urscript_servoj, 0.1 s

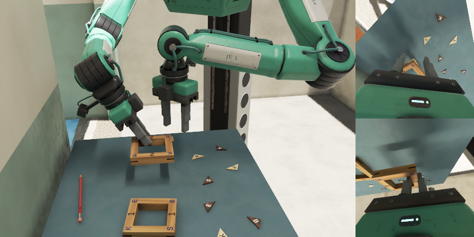R joints 51 -10 -57 51 -113 89 94, 567 181 81, -35 35 -87, -72 -70 1, 17. L joints 33 40 -48 112 50 -102 51, 495 221 105, 1 1 -100, 1 100 1, 50. Torso joints 771. Camera 1088 721 492, -69 -58 -43, -63 78 -3
servoj([0.8975, -0.1729, -0.9977, 0.8908, -1.9801, 1.5447, 1.6483]) # right
rq_move(217) # right
servoj([0.5713, 0.6992, -0.8426, 1.9604, 0.8753, -1.7742, 0.8985]) # left
rq_move(140) # left
set_torso([0.771])

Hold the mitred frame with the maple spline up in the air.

servoj([0.8789, -0.1884, -0.9974, 0.8318, -1.9980, 1.5090, 1.6032]) # right
rq_move(255) # right
servoj([0.5760, 0.7387, -0.8425, 2.0576, 0.9200, -1.8132, 0.9609]) # left
